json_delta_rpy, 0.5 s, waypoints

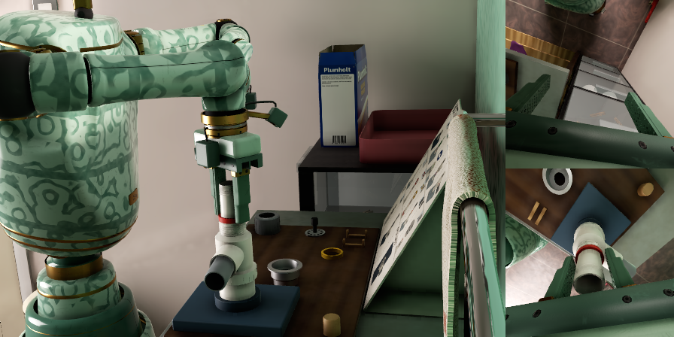R 447 -404 184, 0 0 -100, 70 -71 0, 44. L 364 192 153, 0 0 -100, 0 100 0, 110. Base. Camera 634 -1375 514, -15 95 -26, 99 14 -6

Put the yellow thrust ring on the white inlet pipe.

{"right": {"position": {"x": 0.4, "y": 0.3, "z": 13.1}, "rotation": {"roll": -0.1, "pitch": 0.0, "yaw": 0.1}, "grip": 0.45}, "left": {"position": {"x": 0.1, "y": -0.2, "z": 0.1}, "rotation": {"roll": 0.1, "pitch": 0.1, "yaw": 0.0}}}
